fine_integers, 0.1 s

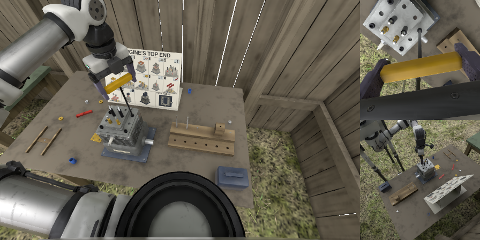R 633 197 343, 1 -2 -100, 75 -66 2, 99. Base. Head 0 54. Camera 242 0 695, 59 0 -81, 0 -100 0
63291,19653,34276,28461,12844,24,9920,0,0,0,1,9439

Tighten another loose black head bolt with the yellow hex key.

63293,19748,34080,31006,4370,-16,8925,-7,20,1,-2,9439
